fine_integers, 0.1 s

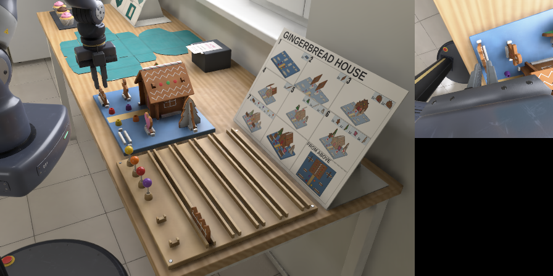R 174 379 66, 0 1 -100, 86 52 1, 14. Base. Camera 578 -691 620, -6 82 -57, 100 8 1
17396,37863,6604,15447,27354,109,1360,0,0,0

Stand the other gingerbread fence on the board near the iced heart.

18700,36037,8072,15455,27349,80,2160,1,-1,0
